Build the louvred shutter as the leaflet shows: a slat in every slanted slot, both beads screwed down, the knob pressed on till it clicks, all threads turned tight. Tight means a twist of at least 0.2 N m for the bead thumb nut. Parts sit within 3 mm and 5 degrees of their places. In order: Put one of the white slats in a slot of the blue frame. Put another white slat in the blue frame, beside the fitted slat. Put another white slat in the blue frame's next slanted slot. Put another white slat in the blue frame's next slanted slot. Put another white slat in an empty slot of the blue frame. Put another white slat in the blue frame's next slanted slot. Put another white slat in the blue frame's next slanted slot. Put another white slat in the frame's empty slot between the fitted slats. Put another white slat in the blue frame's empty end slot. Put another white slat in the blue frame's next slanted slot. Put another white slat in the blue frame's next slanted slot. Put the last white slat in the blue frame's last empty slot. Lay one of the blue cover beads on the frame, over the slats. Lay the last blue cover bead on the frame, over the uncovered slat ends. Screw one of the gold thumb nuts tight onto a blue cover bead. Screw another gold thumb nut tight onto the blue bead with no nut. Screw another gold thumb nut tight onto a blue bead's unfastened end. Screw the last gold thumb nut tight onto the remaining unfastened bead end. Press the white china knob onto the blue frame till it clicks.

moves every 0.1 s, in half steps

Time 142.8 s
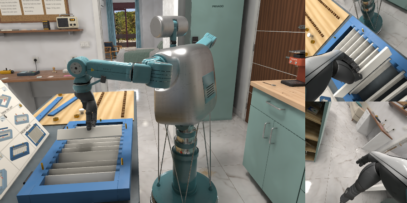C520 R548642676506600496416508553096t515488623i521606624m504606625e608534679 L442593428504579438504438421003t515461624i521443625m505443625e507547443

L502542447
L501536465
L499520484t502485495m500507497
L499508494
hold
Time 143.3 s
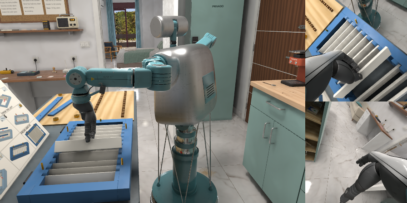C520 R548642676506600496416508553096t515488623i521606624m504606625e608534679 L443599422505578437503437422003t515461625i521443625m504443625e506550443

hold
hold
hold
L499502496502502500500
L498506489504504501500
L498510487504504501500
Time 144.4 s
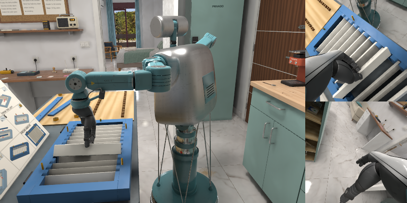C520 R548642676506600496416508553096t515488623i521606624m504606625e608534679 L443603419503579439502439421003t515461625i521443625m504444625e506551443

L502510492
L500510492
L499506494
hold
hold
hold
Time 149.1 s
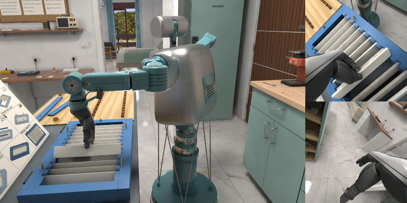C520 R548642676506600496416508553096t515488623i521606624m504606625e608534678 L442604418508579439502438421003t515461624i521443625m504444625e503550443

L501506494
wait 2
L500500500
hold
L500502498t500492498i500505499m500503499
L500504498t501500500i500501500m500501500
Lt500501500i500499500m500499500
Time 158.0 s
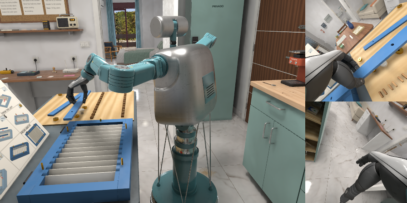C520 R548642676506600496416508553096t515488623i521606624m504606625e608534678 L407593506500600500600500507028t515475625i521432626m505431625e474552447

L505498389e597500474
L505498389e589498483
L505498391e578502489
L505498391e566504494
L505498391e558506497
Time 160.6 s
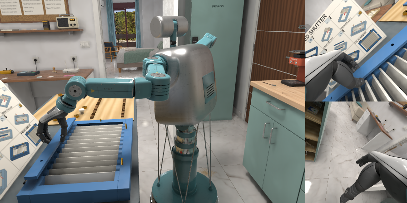C520 R548642676506600496416508553096t515488623i521606624m504606625e608534679 L411601426499600500600501507028t515475625i521432626m505431625e505558443

L500512500
hold
L500502500
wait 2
L500506500
L500514500t501485496i500510497m499505498
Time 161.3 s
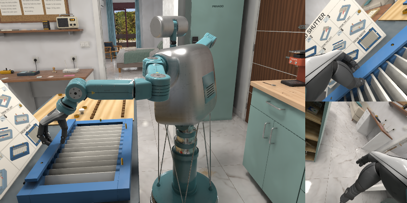C520 R548642676506600496416508553096t515488623i521606624m504606625e608534679 L411603426499600500600501507028t515475625i521432626m505431625e505559443

L500518500t500495499i500503499m500502499
L500516500t500501500i500499500m500499500
Lt500501500i500498500
L500502500t500501500i500498500m500498500
Lt500502500i500498500m500497500
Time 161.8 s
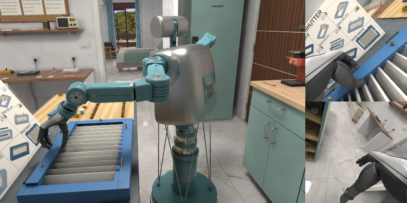C520 R548642676506600496416508553096t515488623i521606624m504606625e608534679 L411606426499600500600501507033t515478625i521430625m504430625e505560443

Lt500505500i500495500m500494500
Lt500506500i500494500
Lt500504500
Li500498500
L500490500
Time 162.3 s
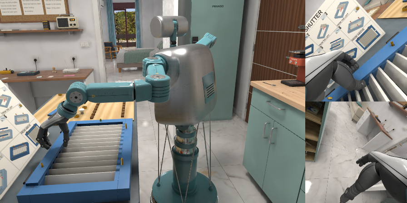C520 R548642676506600496416508553096t515488623i521606624m504606625e608534679 L411606426499600500600501507044t515483625i521423625m504424625e505560443

L500472500
L500450500
L500430500
L500430500e492482498
L500446500e492488498
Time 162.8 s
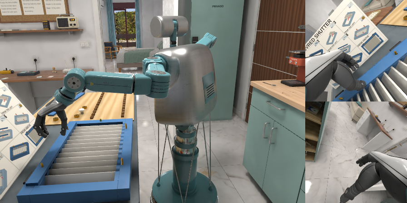C520 R548642676506600496416508553096t515488623i521606624m504606625e608534679 L411593426499600500600501507044t515483625i521423625m504424625e504556443

L500468500e494494499
hold
hold
hold
B501497504
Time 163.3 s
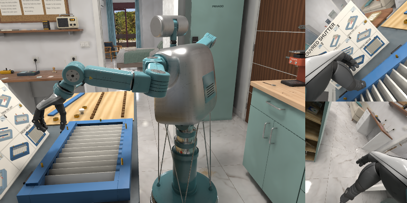C520 R548642676506600496416508553096t515488623i521606624m504606625e608534679 L411589426499600500600501507044t515483625i521423625m504424625e504555443

B503488515
B506476530
B509464545
B512454557
B514448564
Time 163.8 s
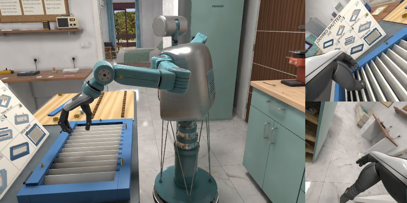C520 R534642692507600497408508539096t515488623i521606624m504606625e596534700 L439589423499600500597501523044t515483625i521423625m504424625e524555453

B515446568
B515447567
B514451562
B511458554
B508467542
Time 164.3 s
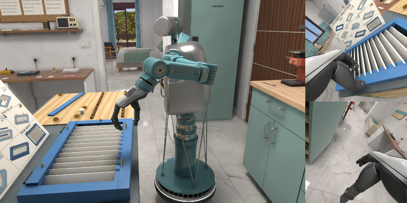C520 R510642712508600498402508517096t515488623i521606624m504606625e567534736 L480588429499600499589501545044t515483625i521423625m504424625e557555478

B506479527
B503491511
L499502496500500498500
L501502496
hold
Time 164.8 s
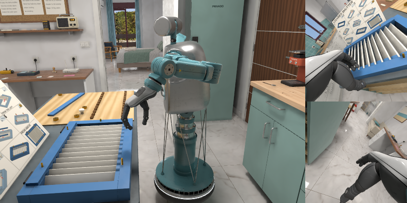C520 R506642714508600499401508514096t515488623i521606624m504606625e560534742 L485589430500600499588500548044t515483625i521423625m504424625e562555484

hold
hold
hold
L482502517500502500500t500501500i500499500m500498500
L463502536500506500500t500502500i500498500
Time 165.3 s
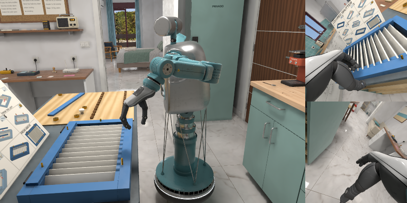C520 R506642714508600499401508514096t515488623i521606624m504606625e560534742 L483589432500600499588500547045t515483625i521423625m504423625e562555483

L440502556500508500500
L428504568500510500500
L422506575500510500500
L420504576500510500500
L422504579502510500500e456498483
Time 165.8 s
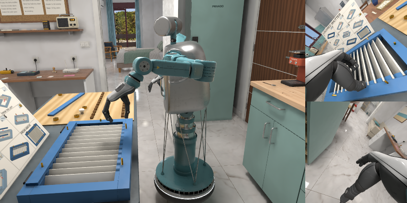C520 R506642714508600499401508514096t515488623i521606624m504606625e560534742 L464590451500600499592500539048t515485625i521422625m504422625e556552481

L422504579502510500500e450502482
L424504579500512500500e446502483
L424504579500512500500
L423504581500510500500
L425504581500510502500
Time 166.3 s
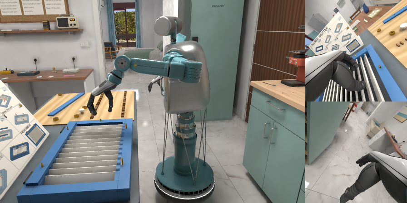C520 R506642714508600499401508514096t515488623i521606624m504606625e560534742 L443591472500600499596500530048t515485625i521422625m504422625e540552476

L427506582500512502500
L427504582502512500500
L429504584500510500500
L429504584500510500500
L430504586500510500500
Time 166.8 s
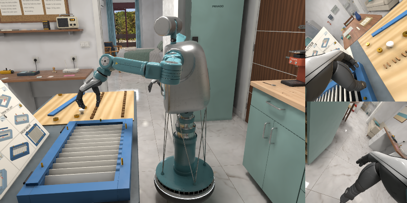C520 R506642714508600499401508514096t515488623i521606624m504606625e560534742 L424592494500600500598500520048t515485625i521422625m504422625e519552476

L432504587500510500500
L432506587500512502500
L432504587502512502500
L436504589502510500500
L436504589500510500500
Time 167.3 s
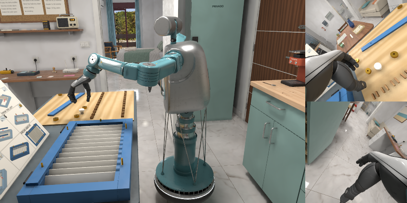C520 R506642714508600499401508514096t515488623i521606624m504606625e560534742 L406593517501600500599499510048t515485625i521422625m504422625e496555483

L436504589500510502500e420500546
L436504589500510502500
L438502590500512502500
L438504590500512500500
L438504590500510500500
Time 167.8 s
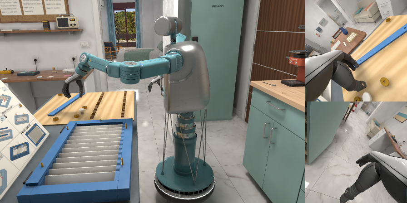C520 R506642714508600499401508514096t515488623i521606624m504606625e560534742 L389595541501600500600499500048t515485625i521422625m504422625e475556497

L435504591500510502500
L435504591500510502500
L438504590502510502500
L438508588502510502500e452494592
L441514582500510502500
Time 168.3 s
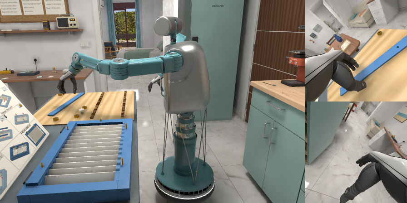C520 R506642714508600499401508514096t515488623i521606624m504606625e560534742 L372596565501600500600499491048t515485625i521422625m504422625e459556521

L453534566500508502500
L469554545500506502500
L484558519
L493548505
L498528500
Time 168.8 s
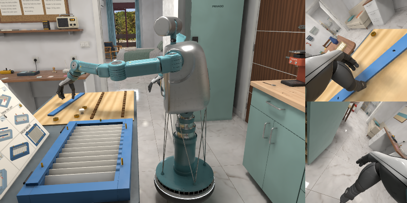C520 R506642714508600499401508514096t515488623i521606624m504606625e560534742 L367608573500600500599500487048t515485625i521422625m504422625e454561535

hold
hold
hold
L500516498
L501530496500500498500t500496500i500503500m500503500
L501534496t500494500i500505500m500505500
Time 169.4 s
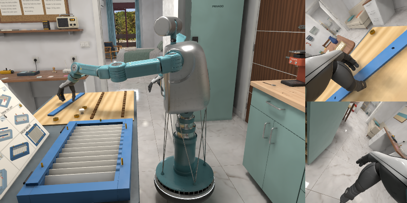C520 R506642714508600499401508514096t515488623i521606624m504606625e560534742 L367612573500600500599500487047t515484625i521422625m504422625e455563535

L500526500i500505500m500505500
L500516500t500495500i500505500m500505500
Lt500495500i500505500m500505500
Lt500495500i500505500m500505500
Lt500494500i500506500m500501500
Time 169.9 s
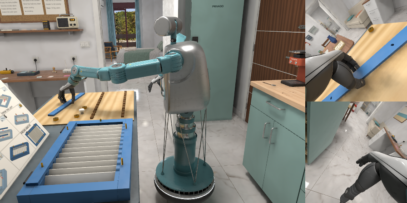C520 R506642714508600499401508514096t515488623i521606624m504606625e560534742 L367615573500600500599500487033t515478625i521430626m504430626e455564535

Lt500493500i500506500m500499500
Lt501495499i500502499m500502499
Lt501488497i499506498m500505499
Lt502482495i499511497m500507498
Lt502480494i499512497
Lt502480495i500513497m500507498
hold
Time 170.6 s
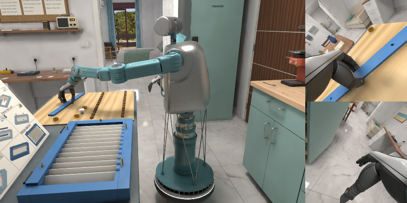C520 R506642714508600499401508514096t515488623i521606624m504606625e560534742 L367615573500600500599500487028t515475625i521432625m504431625e455564535

L500498500
L500478500
L500450500
L505418495
L515406487500498500500e506450471
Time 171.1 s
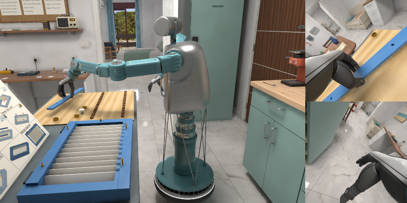C520 R506642714508600499401508514096t515488623i521606624m504606625e560534742 L367603572500600500599500487028t515475625i522432626m504431625e455560534

L537422464500494500500
L562450443500490500500
L577476429500488500500
L583490426500488498500
L583500426500488498500
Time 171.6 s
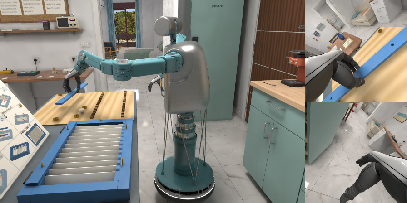C520 R506642714508600499401508514096t515488623i521606624m504606625e560534742 L385593557500600500600500497028t515475625i522432626m504431625e464555511

L582500422500490498500
L579500419500490498500
L574500414500490498500
L568500411500492498500
L563500408500494498500
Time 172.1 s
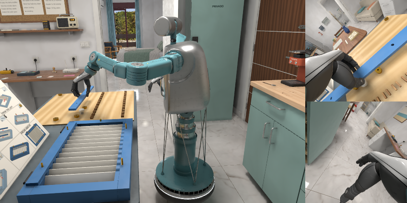C520 R506642714508600499401508514096t515488623i521606624m504606625e560534742 L405593534499600500600501505028t515475625i522432626m504431625e483556490

L555500403500496498500
L548498399
L544498397
L546498399
L550498400
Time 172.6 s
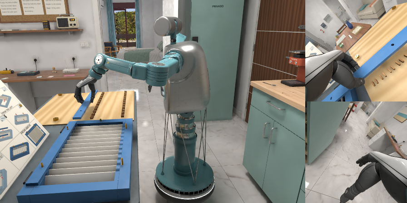C520 R506642714508600499401508514096t515488623i521606624m504606625e560534742 L418593508500600500600500506028t515475625i522432626m504431625e505554479

L553500402
L557500405
L559498407e575496490
L561498408e572500496
L563498408e569502499
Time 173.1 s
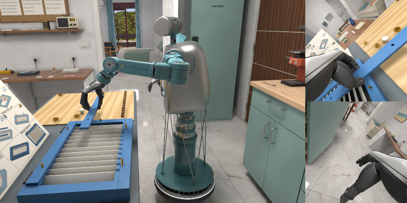C520 R506642714508600499401508514096t515488623i521606624m504606625e560534742 L433593483500600500600500506028t515475625i522432626m504431625e527552475

L565498409
L566498411
L566498411
L566498411
L566498411t501481495
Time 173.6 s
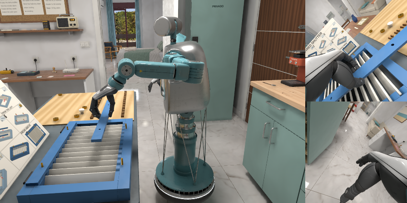C520 R506642714508600499401508514096t515488623i521606624m504606625e560534742 L451592459500600500600500506028t515475625i522432626m504431625e543552477

L568498413e529512506
L568498413
L568500411
L565504415
L560510422
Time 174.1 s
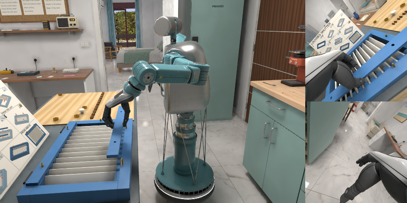C520 R506642714508600499401508514096t515488623i521606624m504606625e560534742 L469593436500600501600500506028t515475625i522432626m504431625e548555478

L541526445
L520538471
L506528489
hold
hold
hold
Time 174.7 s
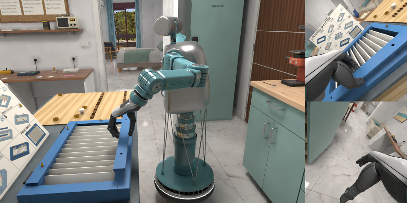C520 R506642714508600499401508514096t515488623i521606624m504606625e560534742 L473598430500600500600500506028t515475625i522432626m504431625e548556478

hold
L500504500500498500500
L500510502500498502500
L500512502
L500512500
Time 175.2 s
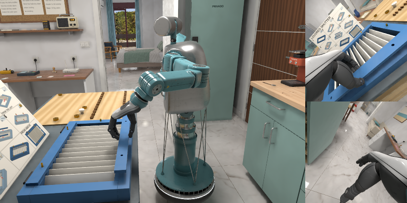C520 R506642714508600499401508514096t515488623i521606624m504606625e560534742 L473601430499600500600501507028t515475625i522432626m504431625e549557478

L500514500
L500512500
L500506500
L500502500
hold
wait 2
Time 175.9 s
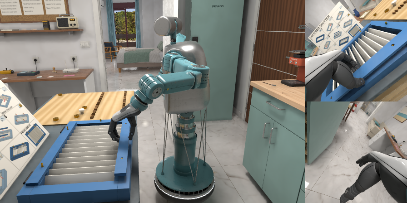C520 R506642714508600499401508514096t515488623i521606624m504606625e560534742 L473603430499600500600501507028t515475625i522432626m504431625e549558478

L500506500
L500514500t501485496i499510497m500506498
L500518500t500495499i500503499m500502499
L500516500t500501500i500499500m500499500
L500508500t500501500i500498500m500498500
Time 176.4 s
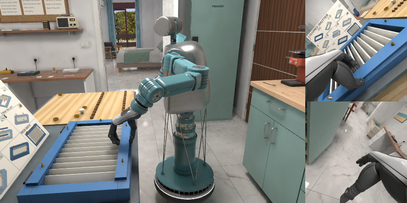C520 R506642714508600499401508514096t515488623i521606624m504606625e560534742 L473606430499600500600501507031t514477625i521431626m504430625e549559478

Lt500501500i500498500m500498500
Lt500502500i500498500m500498500
Lt500505500i500495500m500495500
Lt501506500i500494500m500495500
Lt501504500m500496500
hold
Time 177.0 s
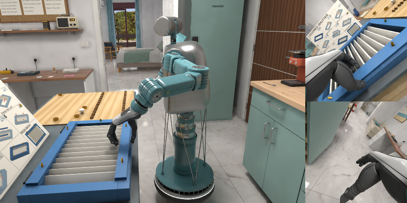C520 R506642714508600499401508514096t515488623i521606624m504606625e560534742 L473606430499600500600501507043t515483625i521424626m504424625e549559478

L500488500
L500464500
L488446512500496500500t500498500i500502500m500502500
L465442532500490500500
L443456552500486500500
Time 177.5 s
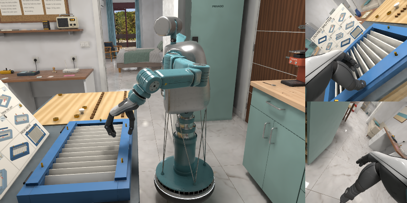C520 R506642714508600499401508514096t515488623i521606624m504606625e560534742 L470597433499600500599501511042t515482625i521425626m504425625e549555478

L427478563500482500500e488486498
L419494570500480500500e475490493
L417502574500480500500
L418502576500480500500
L420502574502480500500
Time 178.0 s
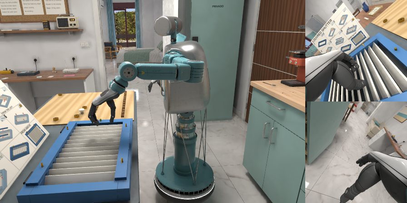C520 R506642714508600499401508514096t515488623i521606624m504606625e560535742 L449594451500600499596500528040t515481625i521425626m504426625e541551477

L419500574502478502500
L420500576500478502500
L424502579500478500500
L424502579500480500500
L425502581500480500500
